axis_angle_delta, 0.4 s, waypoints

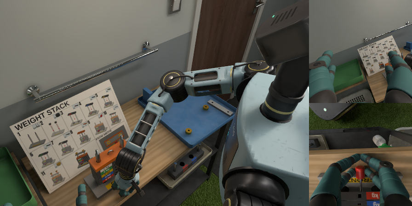R 426 46 19, 12 -7 -99, 50 87 0, 0, tips 19 -7 131, 19 7 131, -19 16 131, -19 -18 131. L 443 323 416, 77 -63 -7, -62 -72 -32, 112, tips 19 66 131, 19 -66 131, -19 -66 131, -19 66 131. Base. Camera 190 451 871, 24 -71 -66, -94 -34 3

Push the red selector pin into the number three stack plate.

right position: -1.1 0.6 0.1; thumb: 0.0 0.1 -0.2; index: 0.0 -0.4 -0.3; middle: 0.0 -0.5 -0.2; ring: 0.0 0.5 -0.2
left position: 0.0 0.0 0.0; rotation: 0.90 -0.45 0.01 0.1
base: 0.0 0.0 0.0
